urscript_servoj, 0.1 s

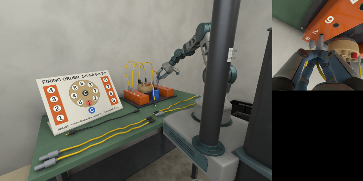R joints 58 -41 22 100 -36 24 -87, 669 -106 159, 54 39 -74, -20 92 34, 1, tips 0 -8 159, 8 0 160, 0 12 159, -13 0 159. Torso joints 577. Base. Camera -284 476 355, 90 -33 -27, -36 -93 -5
servoj([1.0093, -0.7164, 0.3895, 1.7434, -0.6249, 0.4230, -1.5231])
rq_move(254)
set_thumb([0.000, -0.008, 0.159])
set_index([0.008, 0.000, 0.160])
set_middle([0.000, 0.012, 0.159])
set_ring([-0.013, 0.000, 0.159])
set_torso([0.577])
set_base([0.000, 0.000, 0.0000])

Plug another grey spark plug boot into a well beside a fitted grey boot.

servoj([1.0147, -0.7238, 0.4043, 1.7659, -0.6150, 0.3850, -1.5481])
rq_move(255)
set_thumb([0.000, 0.029, 0.129])
set_index([-0.044, 0.000, 0.107])
set_middle([0.000, -0.037, 0.112])
set_ring([0.037, 0.000, 0.112])
set_base([0.000, 0.000, -0.0001])
